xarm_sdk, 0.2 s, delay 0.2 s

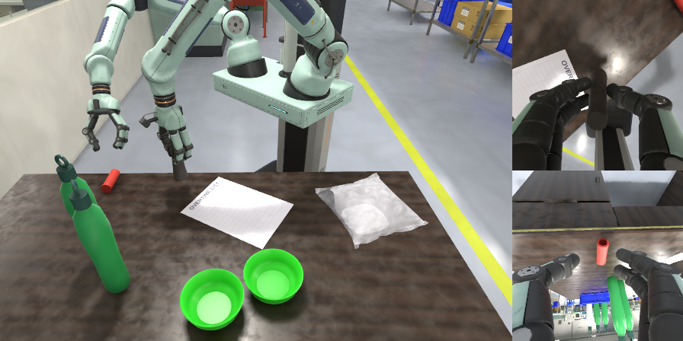R 704 -220 103, 35 48 -80, -70 71 12, 58, tips 0 -41 177, 15 39 178, -15 39 178. L 600 71 145, 0 0 -100, 0 -100 0, 22, tips 0 25 176, 15 -19 177, -15 -20 177. Camera 1015 851 715, -56 -57 -60, -71 71 -1
right.set_servo_cartesian([704.0, -219.7, 103.1, 171.3, 35.7, -140.5])
right.set_gripper_position(323)
right.move_thumb(0.0, -41.1, 176.5)
right.move_index(15.2, 39.2, 177.8)
right.move_middle(-15.2, 39.4, 177.9)
left.set_servo_cartesian([599.5, 71.3, 145.3, -179.8, 0.2, 0.0])
left.set_gripper_position(123)
left.move_thumb(0.0, 25.5, 176.0)
left.move_index(15.2, -18.5, 177.3)
left.move_middle(-15.2, -19.5, 177.1)

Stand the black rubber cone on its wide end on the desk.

right.set_servo_cartesian([704.1, -219.4, 103.1, 171.2, 35.7, -140.5])
right.set_gripper_position(322)
right.move_thumb(0.0, -41.3, 176.4)
right.move_index(15.2, 38.9, 177.8)
right.move_middle(-15.2, 39.7, 177.9)
left.set_servo_cartesian([614.8, 13.5, 106.3, -180.0, 0.0, 0.0])
left.set_gripper_position(40)
left.move_thumb(0.0, 17.7, 173.7)
left.move_index(15.2, -13.6, 175.5)
left.move_middle(-15.2, -13.5, 175.2)
